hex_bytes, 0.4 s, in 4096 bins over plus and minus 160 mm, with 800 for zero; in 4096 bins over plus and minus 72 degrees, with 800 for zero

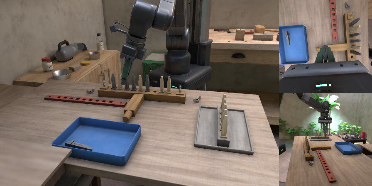R -63 298 830, -31 95 10, 28 0 96, 13. Base. Camera 469, -2 41 91, 100 4 0

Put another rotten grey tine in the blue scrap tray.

9EB3129157F8956805FFE800800800
